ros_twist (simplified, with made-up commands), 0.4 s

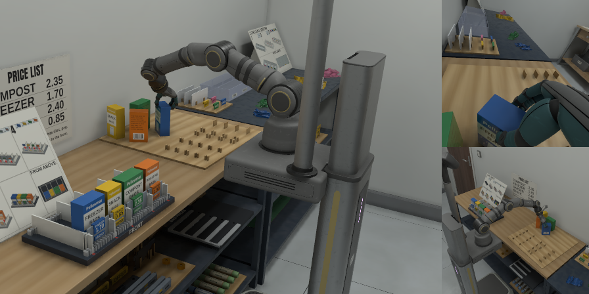R 622 -186 121, 43 -20 -88, -62 -78 -12, 35, tips 13 14 104, 17 62 105, 3 62 105. Base. Camera -454 1550 757, 40 -84 -36, -89 -45 6

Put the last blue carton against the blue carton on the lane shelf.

twist: {linear: {x: 0.001, y: 0.001, z: 0.106}, angular: {x: 0.00, y: 0.00, z: 0.00}}
gripper: {position: 0.020}
thumb: {thumb_x: 0.002, thumb_y: 0.008, thumb_z: -0.003}
index: {index_x: 0.001, index_y: -0.008, index_z: -0.004}
middle: {middle_x: 0.002, middle_y: -0.007, middle_z: -0.003}
cmd_vel: {linear: {x: 0.000, y: 0.000}, angular: {z: 0.000}}
